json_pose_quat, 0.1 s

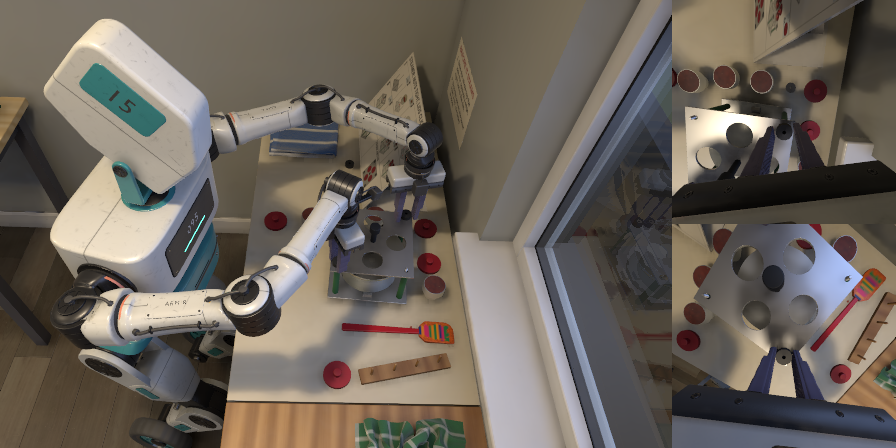R 435 116 153, 0 0 -100, 65 -76 0, 29. L 567 305 153, -1 0 -100, 89 45 0, 35. Base. Camera 558 -571 1172, -12 61 -78, 97 25 5
{"right": {"position": [0.435, 0.116, 0.153], "rotation": [0.002, -0.938, -0.347, -0.001], "gripper": 0.029}, "left": {"position": [0.567, 0.305, 0.153], "rotation": [0.003, -0.522, -0.853, 0.001], "gripper": 0.035}, "base": [0.000, 0.000, 0.000]}

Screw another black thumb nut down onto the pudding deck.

{"right": {"position": [0.435, 0.115, 0.153], "rotation": [0.001, -0.956, -0.293, -0.002], "gripper": 0.000}, "left": {"rotation": [0.003, -0.568, -0.823, 0.000], "gripper": 0.003}}
